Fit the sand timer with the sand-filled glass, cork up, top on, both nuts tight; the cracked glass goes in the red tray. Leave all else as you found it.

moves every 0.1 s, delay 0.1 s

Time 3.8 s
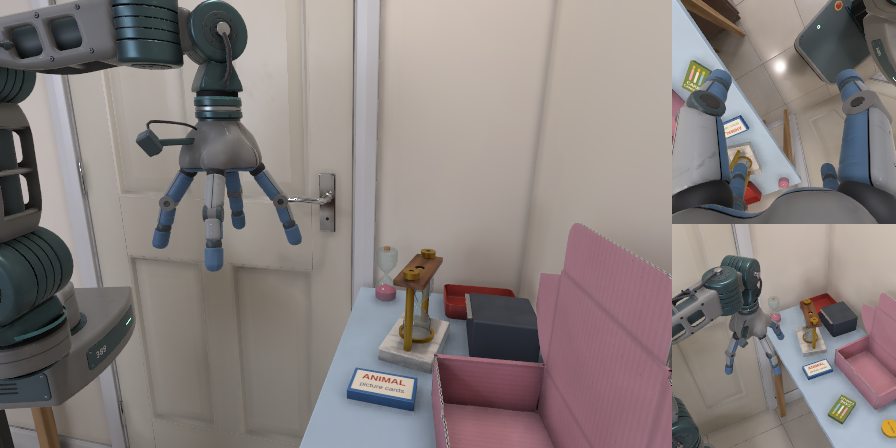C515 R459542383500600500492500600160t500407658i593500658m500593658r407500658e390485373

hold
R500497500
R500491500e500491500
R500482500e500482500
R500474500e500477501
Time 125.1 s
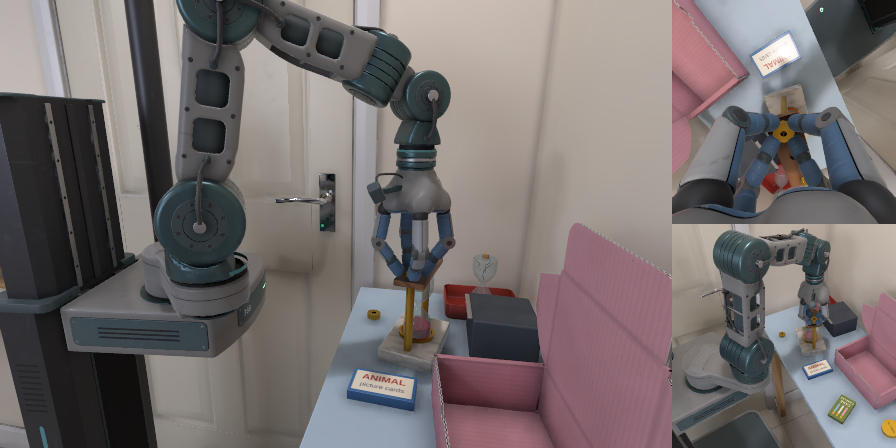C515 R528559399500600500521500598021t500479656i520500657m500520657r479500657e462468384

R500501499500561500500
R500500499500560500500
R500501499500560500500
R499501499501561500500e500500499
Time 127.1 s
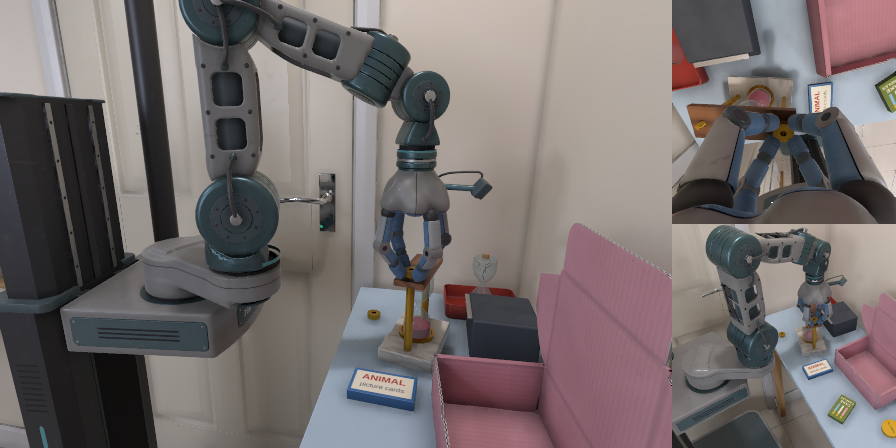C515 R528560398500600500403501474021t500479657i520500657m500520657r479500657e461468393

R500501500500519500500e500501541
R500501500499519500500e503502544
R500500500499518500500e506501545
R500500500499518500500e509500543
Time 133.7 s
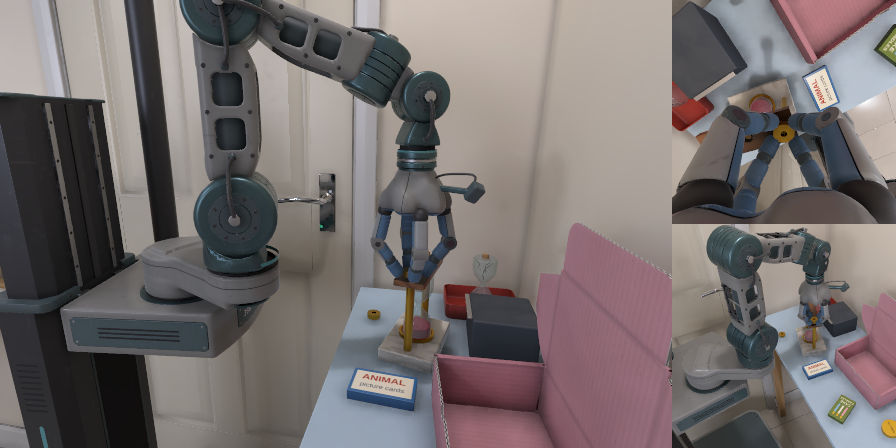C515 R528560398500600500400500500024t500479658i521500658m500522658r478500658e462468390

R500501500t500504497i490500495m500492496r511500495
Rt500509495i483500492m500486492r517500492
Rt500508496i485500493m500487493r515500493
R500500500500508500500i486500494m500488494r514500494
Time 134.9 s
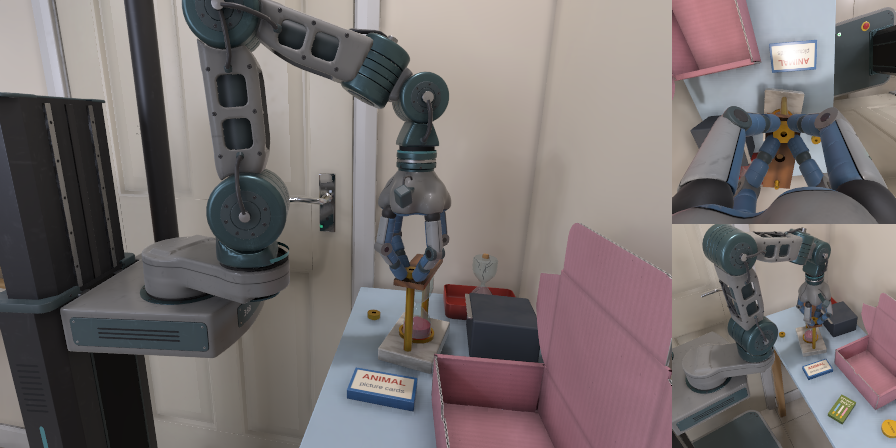C515 R528560399500600500469500595020t500480656i519500657m500520657r480500657e461468395

R500500500500561500500
R500500499500560500500
R500500499500560500500
R501500499500560500500
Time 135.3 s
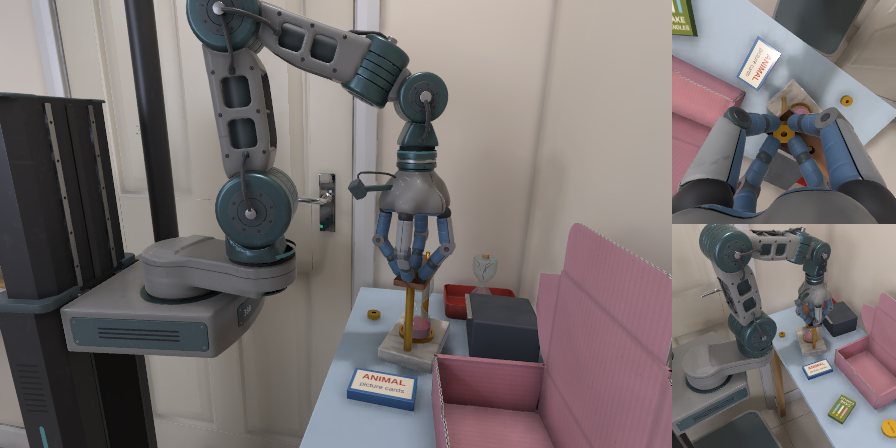C515 R528560399500600500563500578020t500480656i519500657m500520657r480500657e461468401

R501500499500560500500
R500500499500561500500
R500500499500561500500
R500500499500560500500
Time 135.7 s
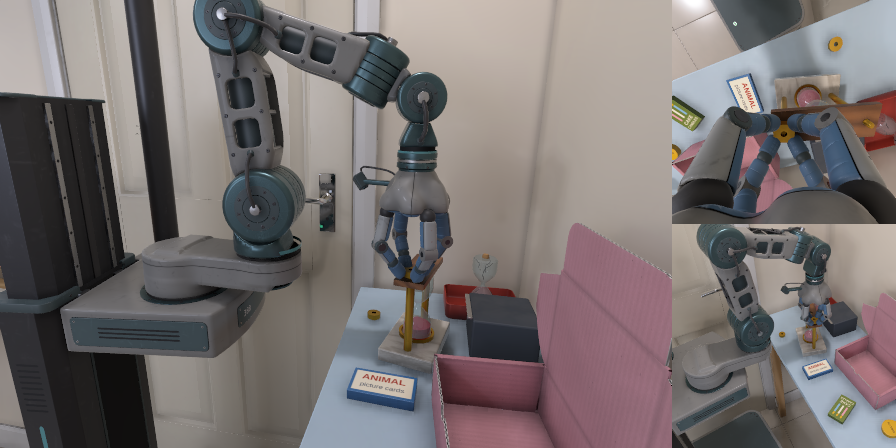C515 R528560399500600500599500512020t500480657i519500657m500520657r480500657e462468406

R500500499500560500500i481500490
R500500499500560500500
R500500499500560500500
R500500499500561500500
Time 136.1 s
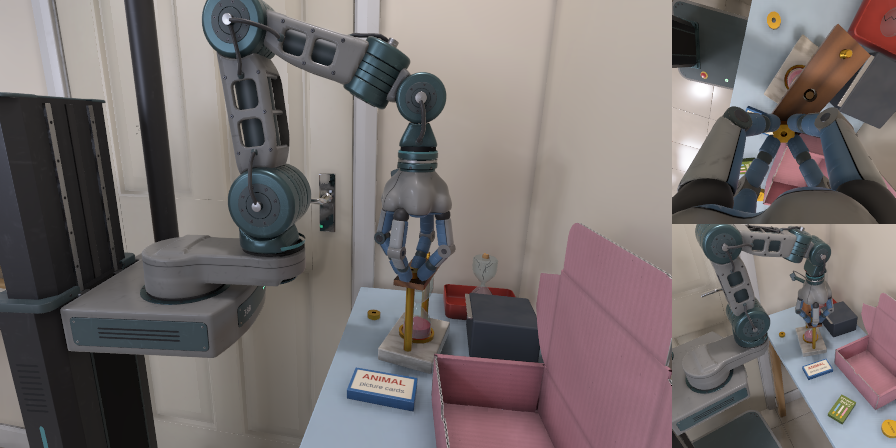C515 R528560399500600500573500432020t500480657i519500657m500520657r480500657e463468412

R500500499500561500500
R500500499500560500500
R500500499499560500500
R500500500499560500500
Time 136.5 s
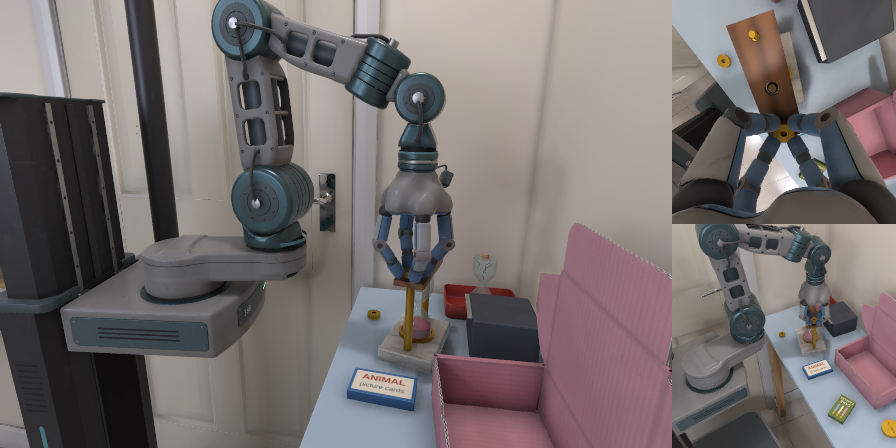C515 R528560399500600501483500401020t500480657i519500657m500520657r480500657e465468420

R500500500499560500500
R500500499500560500500
R500500500500560500500
R500500500500560500500
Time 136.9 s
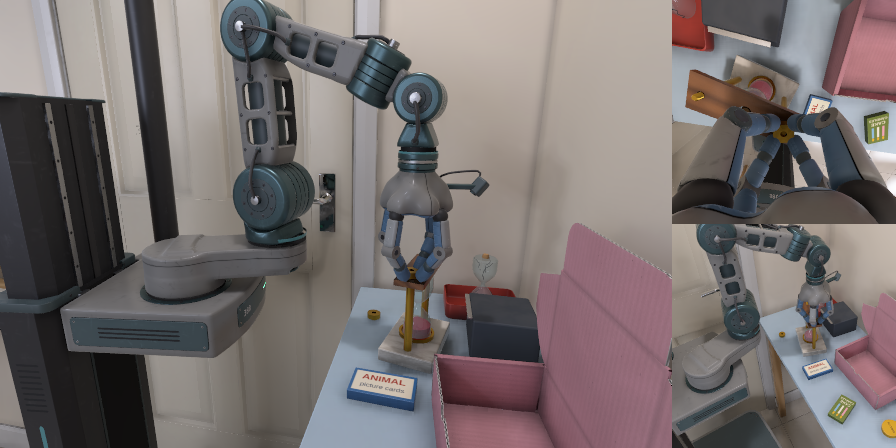C515 R528560398500600501413500450020t500480657i519500657m500520657r480500658e467468425

R500500500499560500500
R500500500499554500500
R500500500499543500500
R500500500500527500500
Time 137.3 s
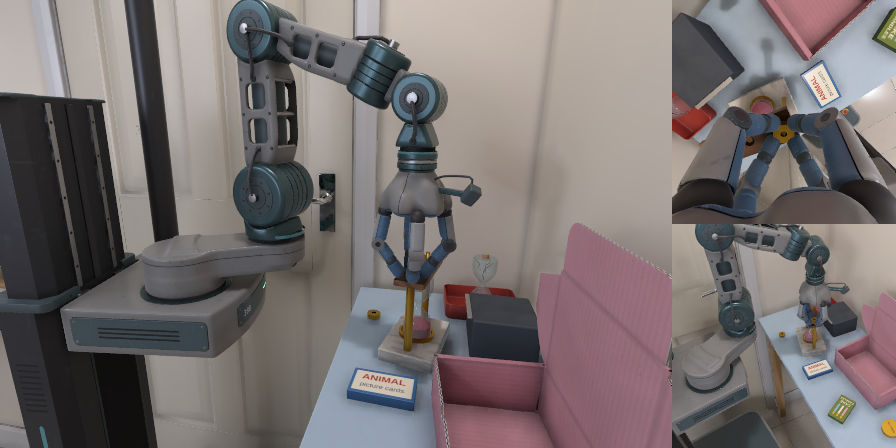C515 R528560398500600500403500524020t500480657i519500657m500520657r480500658e468468428

R500500499500512500500
hold
Rt500508496i484500492m500486493r516500492
Rt500509495i482500491m500484491r518500491
R500500500t500505497i489500495m500490495r511500495
Rt500501500i497500499m500497499r503500499
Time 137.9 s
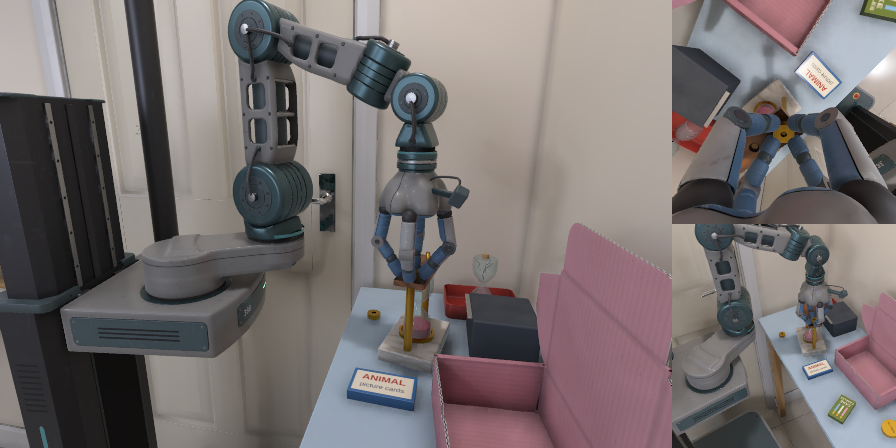C515 R528560398500600500406500534022t500479657i520500658m500521657r479500658e469468428

Rt500499500i501500500m500501500r499500500
Rt500497500i503500500m500503500r497500500
Rt500495500i506500500m500505500r494500500
Rt500492500i509500499m500508499r492500499
Rt500495501i507500500m500506500
Ri504500500r497500500
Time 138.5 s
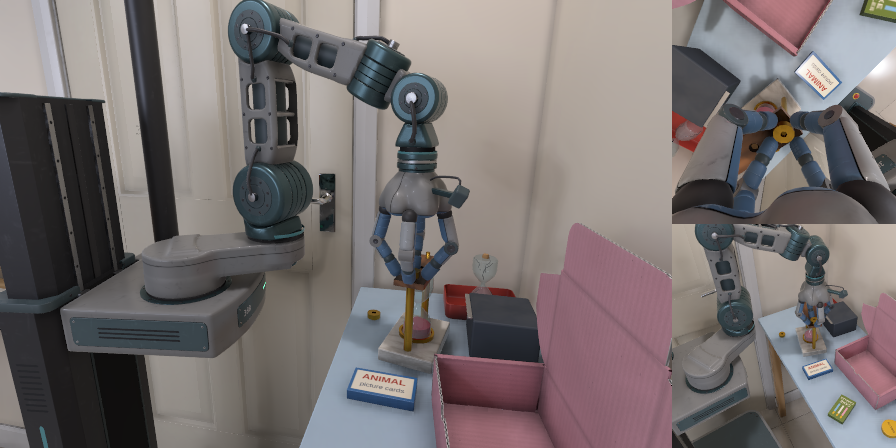C515 R528560398500600500406500534032t500474657i526500658m500526657r474500658e469468429

R500500500500497500500i501500500
R500500500500485500500
R500500500500471500500
R500500500500456500500
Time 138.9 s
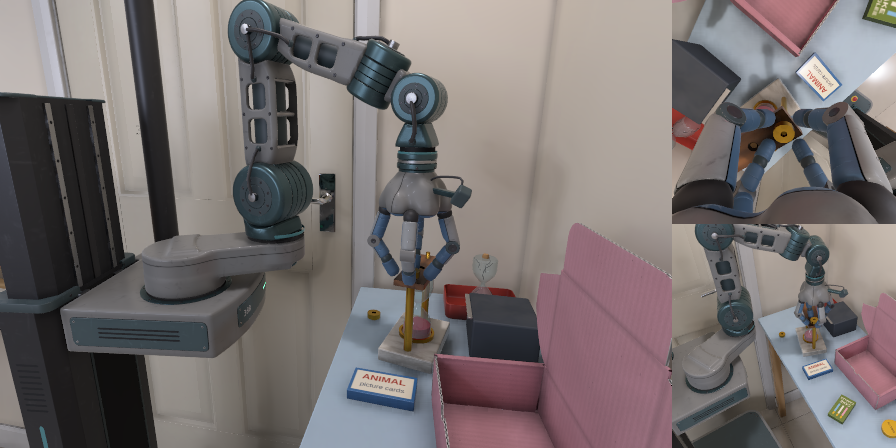C515 R528560398500600500402500520038t500472658i529500657m500529657r471500658e468468428

R500500500500445500500
R500499499500441500500
R500500499500440500500
R500500500500440500500
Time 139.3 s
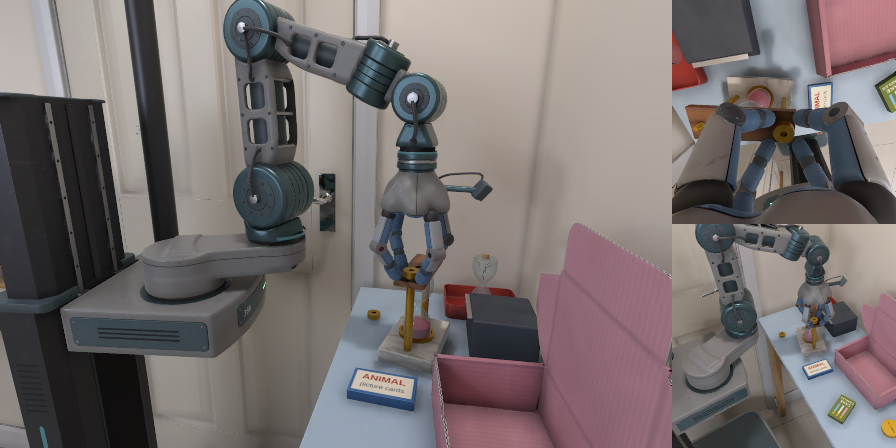C515 R528560398500600500411500455038t500472658i529500657m500529657r471500658e467468426

R500500500500440500500
R500500500500440500500
R500500500500440500500
R500499500500440500500
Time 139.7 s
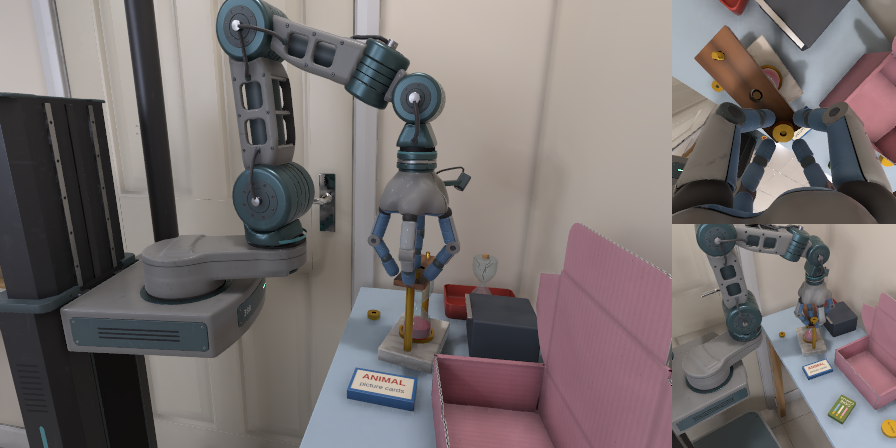C515 R528560398500600500489500401038t500472658i529500657m500529657r471500658e465468420

R500500500500440501500
R500500500500440501500
R500500500500439500500
R500500500501439500500
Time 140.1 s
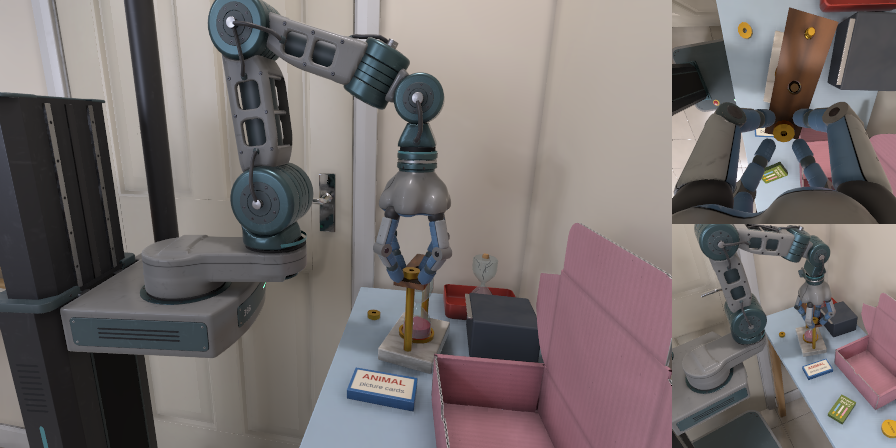C515 R528560398500600499561500421038t500472658i529500657m500529657r471500658e464468416

R500500500500440500500
R500500500500440500500
R500500500500440500500
R500500500500440501500
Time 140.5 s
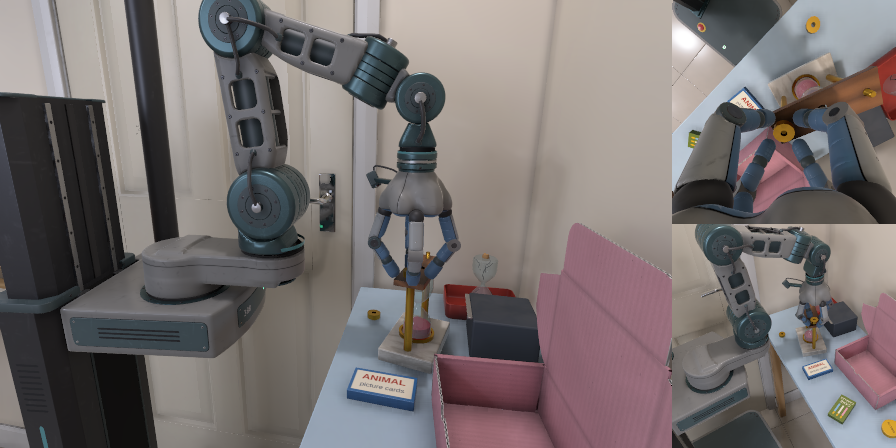C515 R528560399500600500600500508038t500472658i529500657m500529657r471500658e462468408

R500500500500440500500
R500499500500440500500
R500499499500440500500
R500500500500440500500
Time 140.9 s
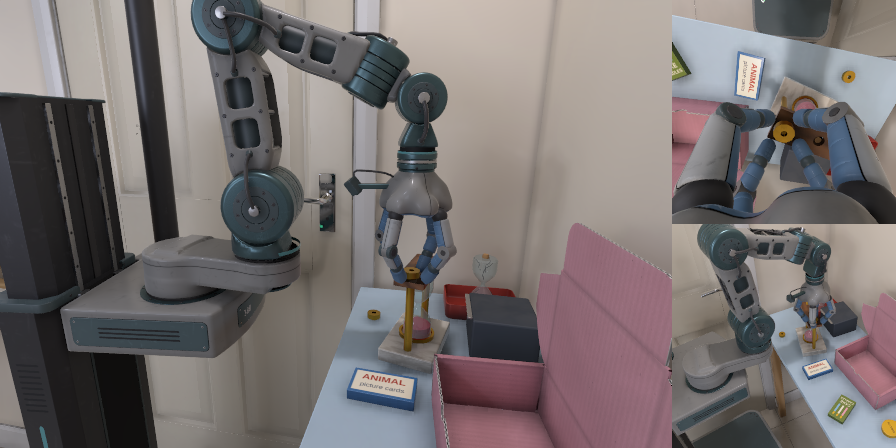C515 R528560398500600500566500575038t500472658i529500657m500529657r471500658e461468403

R500500500500440500500
R500500500500440500500
R500500500500440500500
R500500500500440500500
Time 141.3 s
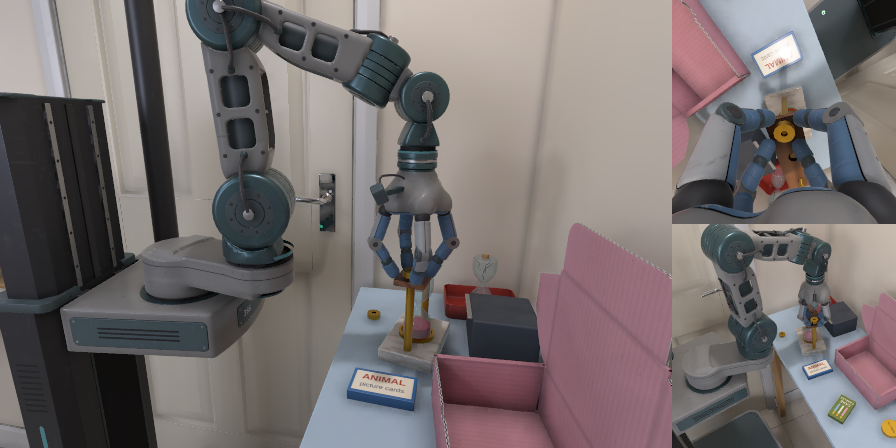C515 R528560398500600500474500596038t500472658i529500657m500529657r471500658e462468396

R500500500500440500500
R500500500500440500500
R500500500500443500500
R500499500500452499500
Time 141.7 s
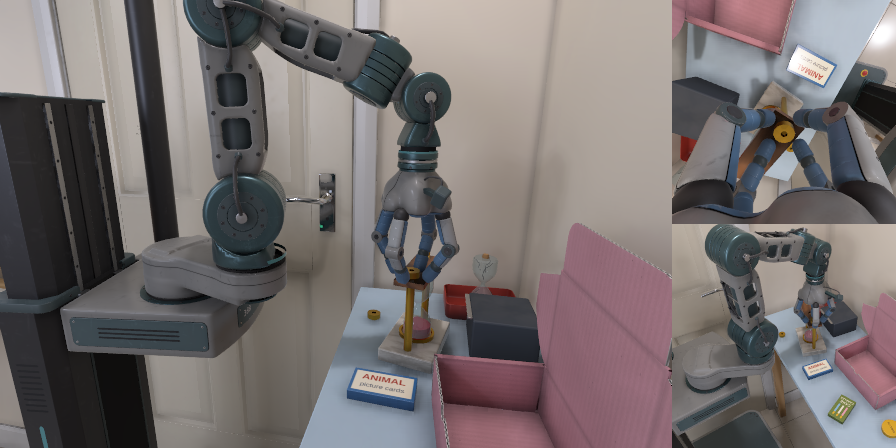C515 R528560398500600500409500542038t500472658i529500657m500529657r471500658e462468392

R500500500501465499500
R499500500500481500500
hold
hold
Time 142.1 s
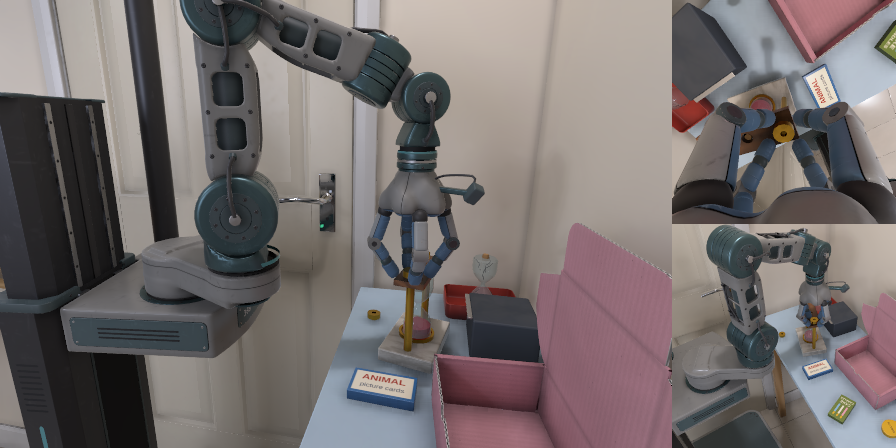C515 R528560398500600500400500500038t500472658i529500657m500529657r471500658e462468390

hold
Rt500501500i499500500r502500500
Rt500505500i495500500m500496500r506500500
Rt500505500
Rt500505500i495500500m500496500r506500500
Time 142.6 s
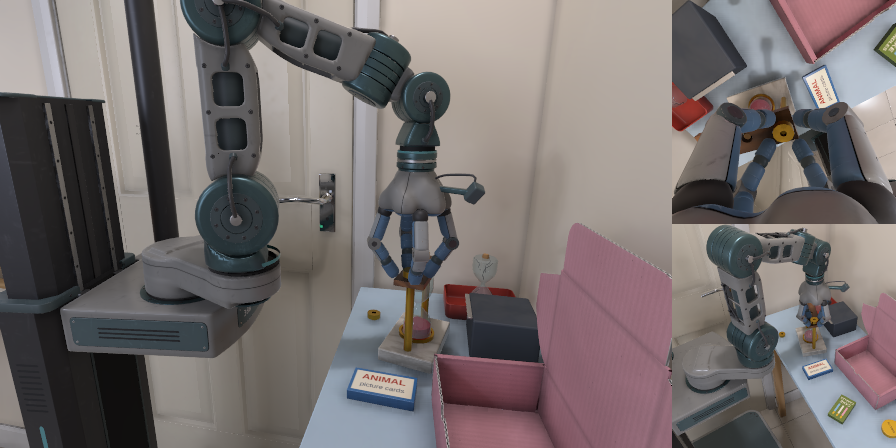C515 R528560398500600500400500500034t500474658i527500657m500527657r474500658e462468390

Rt500505500i495500500m500496500r506500500
Rt500505500i495500500m500496500r506500500
R500500500t500500499i495500500m500496500r501500499
Rt500499499i500500499m500496500r500500499
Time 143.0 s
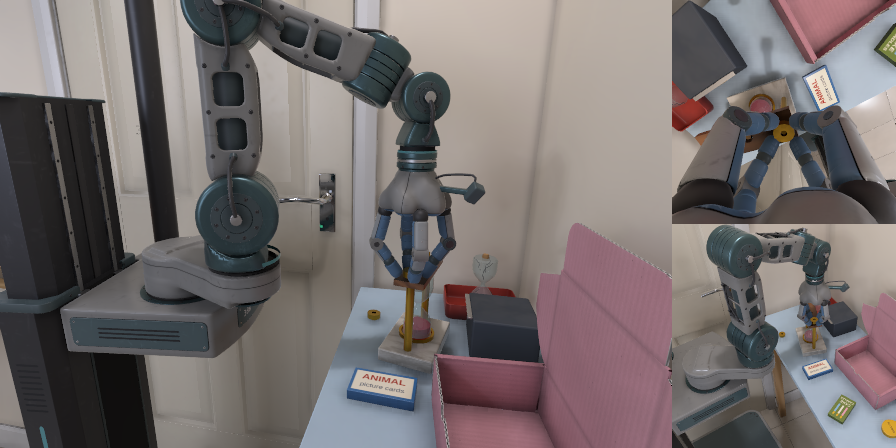C515 R528560399500600500400500500025t500478658i522500658m500523657r478500659e462468390

Rt500505498i496500498m500497499r507500497
Rt500510497i490500495m500492496r514500495
Rt500512496i486500494m500489494r517500493
R500500499500508500500t500510496
R500500499500520500500m500489495
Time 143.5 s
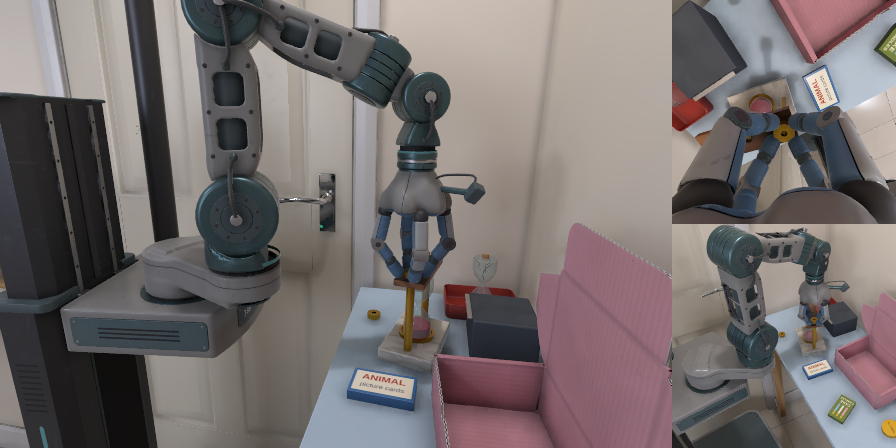C515 R528560399500600500400500501022t500480658i521500657m500521657r479500658e462468390

R500500500500535500500
R500500500500548500500t500510495i486500493m500487494r516500492
R500500500500555500500t500511495i484500492m500486493r518500491
R500500500500557500500t500513494i482500491m500484492r520500490
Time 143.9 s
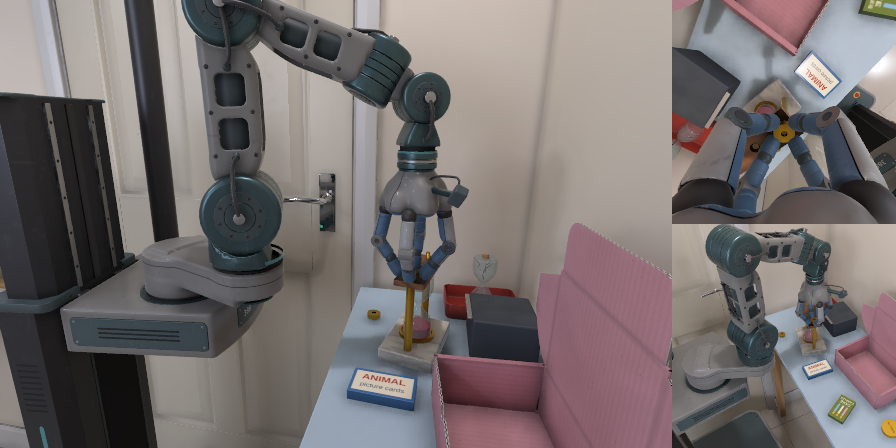C515 R528560398500600500411500545022t500480657i521500657m500521657r479500658e462468392

R500500500500558500500m500483491
R500500500500558500500
R500500500500557500500
R500500500500557500500
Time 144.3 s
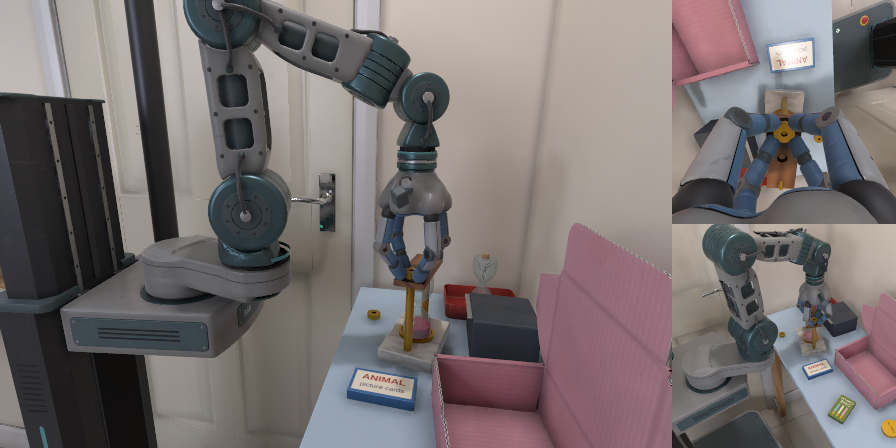C515 R528560398500600500484500599022t500480657i521500657m500521657r480500658e461468397

R500500500500557500500
R500500500500557500500
R500500500501557500500
R500500500501558500500
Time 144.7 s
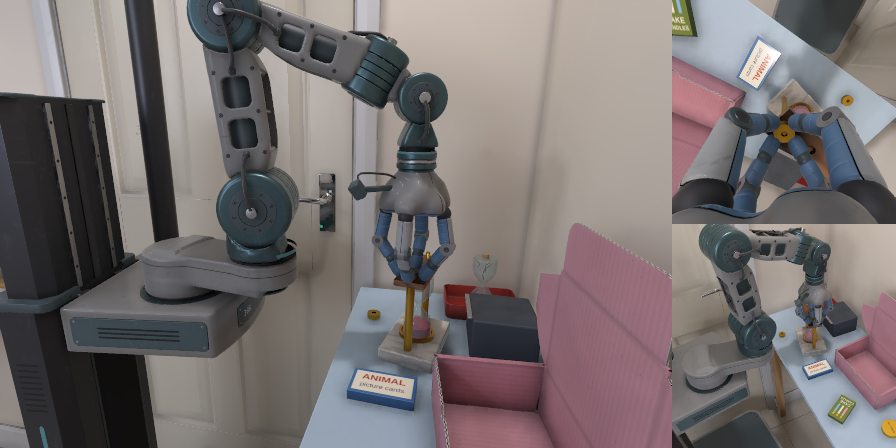C515 R528560398500600500554500584022t500480657i521500657m500521657r480500658e461468401

R500499500500558500500
R500500500500557501500
R501500500500557500500
R501499500500557500500
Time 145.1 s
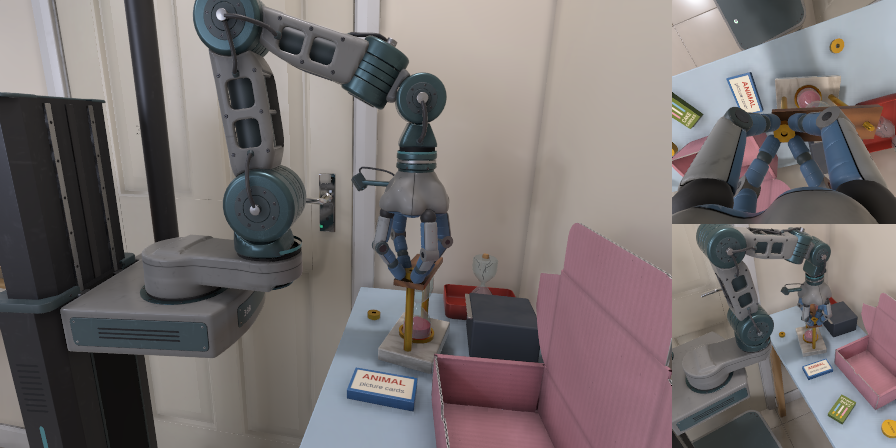C515 R528560398500600500599500516022t500480657i521500657m500521657r480500658e462468407

R500500500500557500500
R500500499500557500500
R500499499500557500500
R500500499500558500500
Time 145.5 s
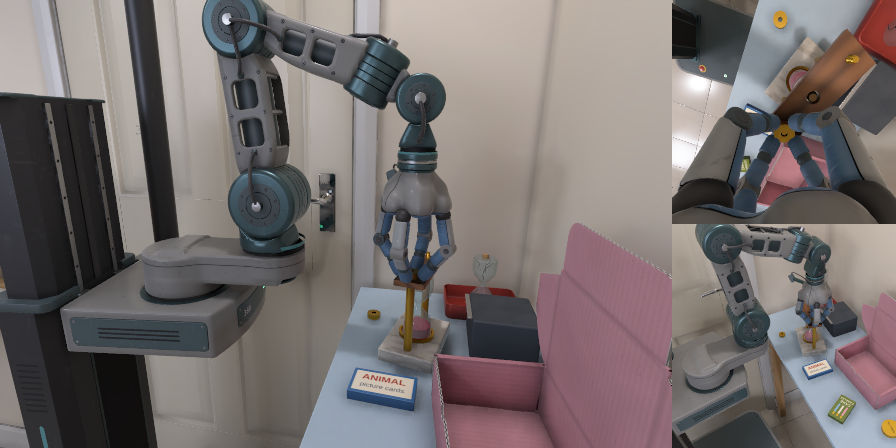C515 R528560399500600500572500430021t500480657i521500657m500521656r480500658e464468415

R500500499500558500500
R500500499499557500500
R500500499499557500500
R500499499500557499500
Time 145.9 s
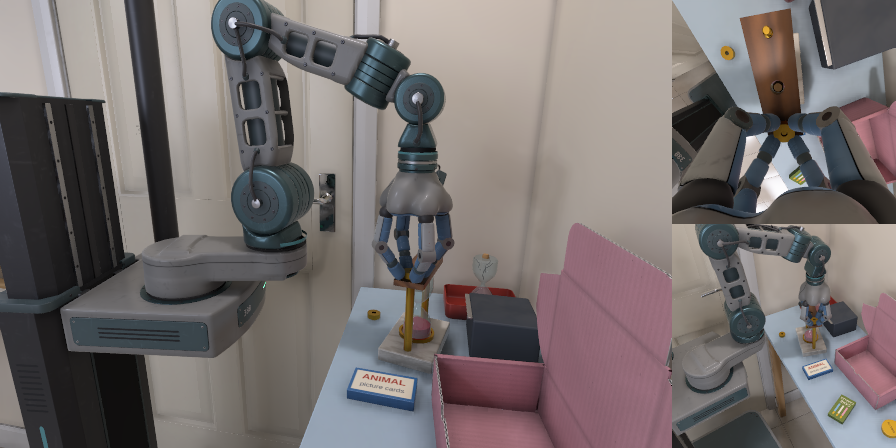C515 R528560399500600500496500400021t500480657i521500657m500521656r480500658e465468420

R500499499500558499500
R500500499500558500500
R500500499500555501500
R500499499499552500500
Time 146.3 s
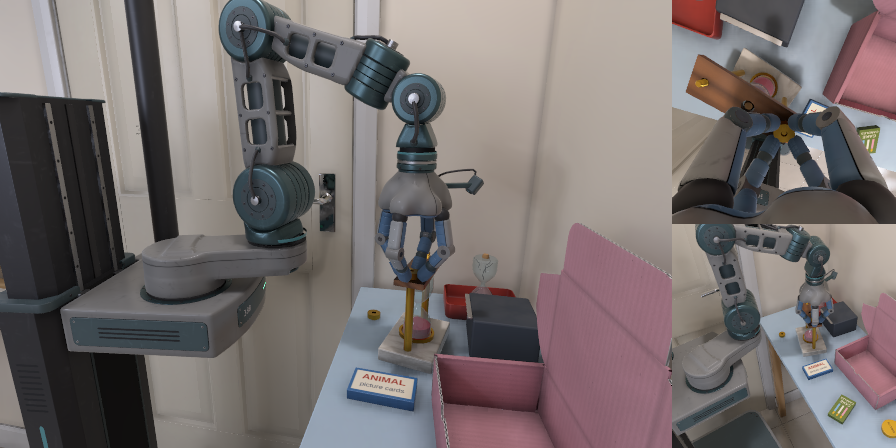C515 R528560399500600501423501436021t500480657i520500657m500521656r480500658e467468425

R500499499499547500500
R500500499500541500500
R500500499500535500500
R500499500500529500500
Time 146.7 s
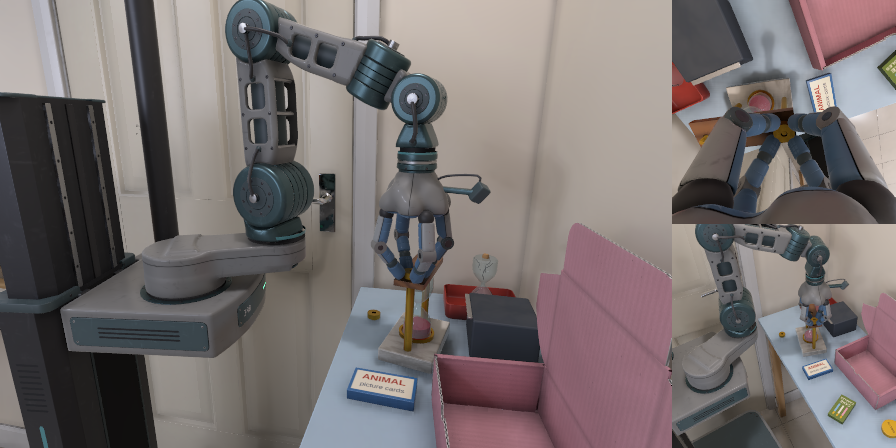C515 R528560399500600501400500496022t500480657i520500657m500521656r479500658e468468427

R500499500500523500500
R500500499500517500500
R500500499499510500500
hold
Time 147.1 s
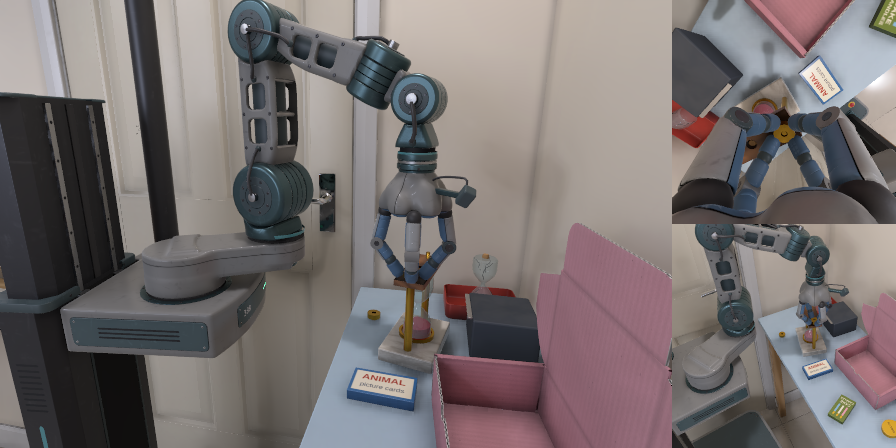C515 R528560398501600500403500526022t500480657i520500657m500521656r479500658e469468428

hold
Rt500509496i487499494m500488494r515499493
Rt500502499i496500498m500496498r504500498
Rt500499500i501500500m500501500r499500500
Rt500497500i503500500m500503500r497500500
R500500500t500494500i505500500m500505500r494500500
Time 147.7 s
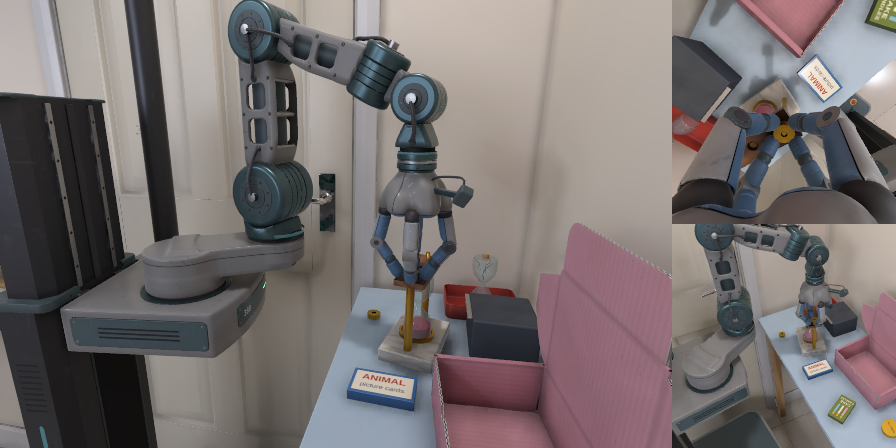C515 R528560398501600500404501527024t500479658i521500657m500523657r478500658e469468429

Rt500490500i510500500m500510500r491500499
Rt500493500i507500500m500507500
Rm500503500r496500499
R499498500r499500500
